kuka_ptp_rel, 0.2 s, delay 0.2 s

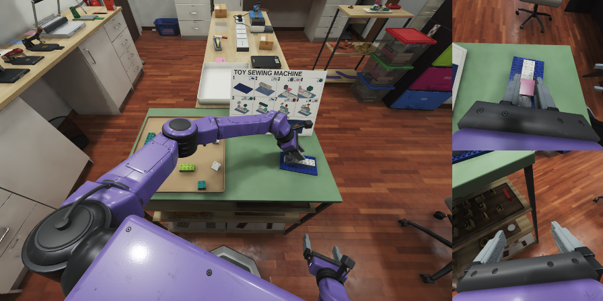R joints 130 135 -15 131 147 -43 -90, 336 -260 719, 82 0 -57, 0 -100 0, 94. L joints 77 10 87 58 97 51 -59, 616 -100 851, 13 -67 -73, -98 -19 -1, 31. Torso joints 726. Base. Head 23 54. Camera 118 28 1433, 54 23 -81, 39 -92 0

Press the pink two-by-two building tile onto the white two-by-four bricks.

R: PTP_REL {A1 -0.04, A2 0.02, A3 0.00, A4 0.03, A5 -0.06, A6 -0.01, A7 0.01}
L: PTP_REL {A1 -0.72, A2 -0.17, A3 0.06, A4 -0.58, A5 0.10, A6 -0.35, A7 -0.66}
L: GRIP(20.7)
